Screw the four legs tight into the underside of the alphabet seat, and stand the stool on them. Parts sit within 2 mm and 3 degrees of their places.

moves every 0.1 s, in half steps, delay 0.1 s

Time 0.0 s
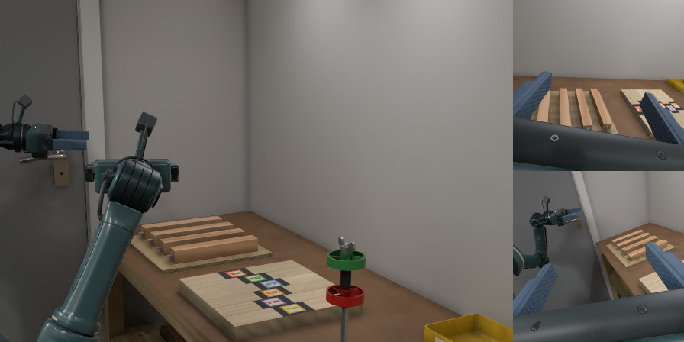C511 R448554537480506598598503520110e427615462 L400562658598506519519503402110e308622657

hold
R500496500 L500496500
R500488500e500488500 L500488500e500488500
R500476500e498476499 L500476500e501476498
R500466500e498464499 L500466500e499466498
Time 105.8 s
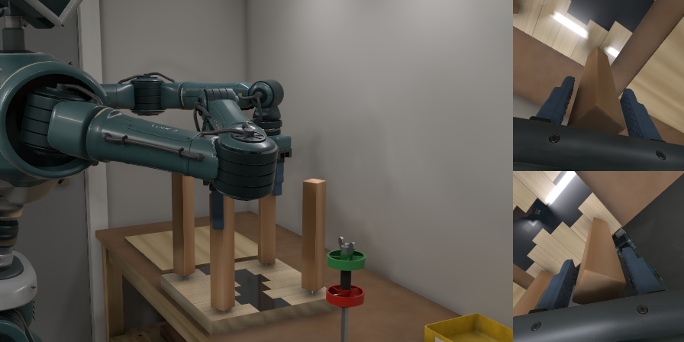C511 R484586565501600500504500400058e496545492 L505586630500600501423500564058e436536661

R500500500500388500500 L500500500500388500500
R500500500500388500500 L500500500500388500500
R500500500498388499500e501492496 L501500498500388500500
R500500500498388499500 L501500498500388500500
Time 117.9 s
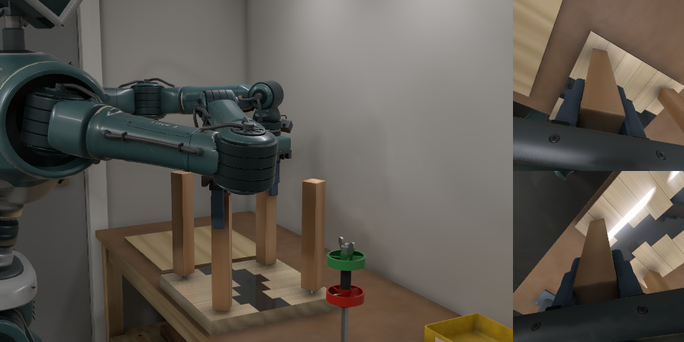C511 R484587565502600501522499598034e497543491 L505587630501600501559500419034e436539660

R500500500502612499500 L500500500502612501500
R501500498502612499500e499498496 L500500500502612501500
R501500498502612499500 L500500500502614501500
R501500498502614499500 L498500499502614501500
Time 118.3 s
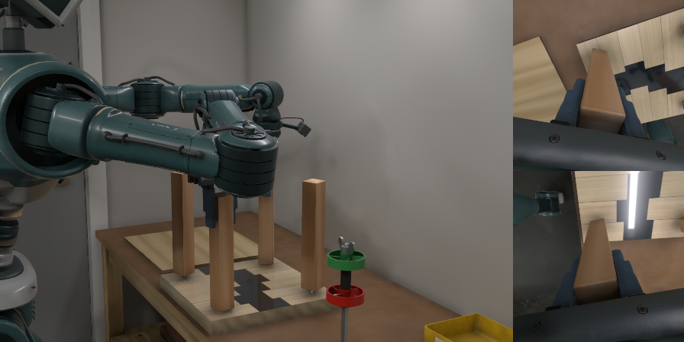C511 R484587565501600500586499551034e497544492 L505587630501600500482500402034e436538661

R499500498502612499500 L498500499502612501500
R499500498502612499500 L500500500502612501500
R498500499503612497500 L500500500502612501500
R498500499501612496500 L500500500502612501500
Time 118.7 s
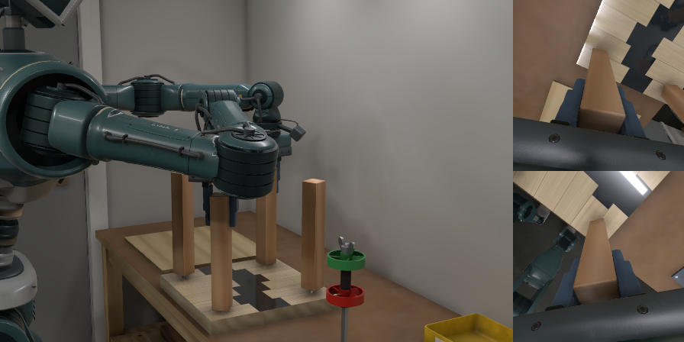C511 R484587565501600500596499472034e496545492 L505587630501600500416500446034e436537661

R499500498501612498500e501498498 L500500500502614501500
R497502497501612498500 L498500499502614501500
R496502499501612498500 L498500499502612501500
R496502499501612498500 L500500500502612501500
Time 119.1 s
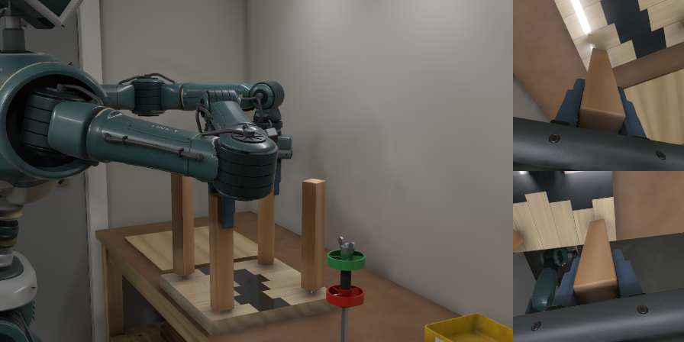C511 R484587565501600501545500411034e496545492 L505587629500600500403500525034e436537661

R496502499501612498500 L500500500502614501500
R496502499501612498500 L500500500500614500500
R496502501501598498524 L500500500500598500524
R496500501501522498500 L500500500502520501500
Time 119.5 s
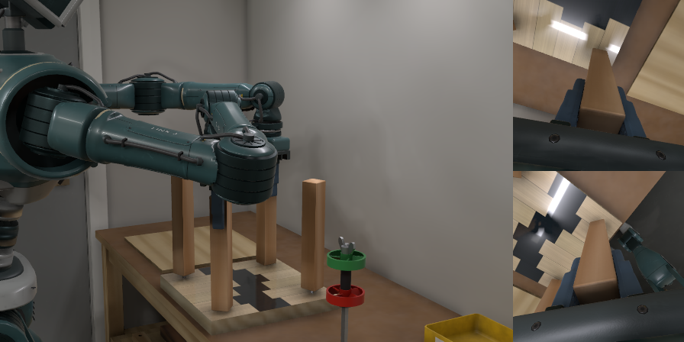C511 R485587565501600501466501406034e496547492 L505587630500600500452500588034e436536661

R496500501499438498500 L500500500502438499500
R500500500498394499500 L500498500501394498500
R500500500498384499500e501490496 L499500502498386499500
R500500500500384500500 L499500502500384500500
